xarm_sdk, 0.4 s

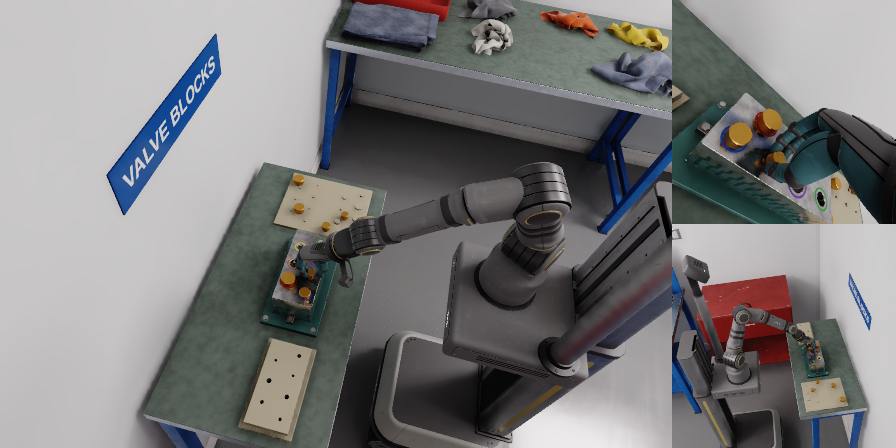R 509 126 106, 0 0 -100, 99 -14 0, 10, tips 13 27 104, 20 49 105, 5 50 105. Base. Camera 391 687 1018, 8 -62 -78, -97 -24 9
arm.set_servo_cartesian([508.7, 125.8, 106.4, -179.9, 0.2, 82.2])
arm.set_gripper_position(110)
arm.move_thumb(13.4, 26.5, 104.0)
arm.move_index(20.2, 49.0, 105.0)
arm.move_middle(5.4, 50.1, 105.1)
base.move(0.0, 0.0, 0.0)

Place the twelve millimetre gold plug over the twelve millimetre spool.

arm.set_servo_cartesian([508.7, 125.7, 103.1, -179.9, 0.1, 82.1])
arm.set_gripper_position(0)
arm.move_thumb(13.4, 38.6, 100.0)
arm.move_index(19.2, 44.0, 103.2)
arm.move_middle(5.1, 43.9, 102.5)
base.move(-0.1, -0.1, 0.0)
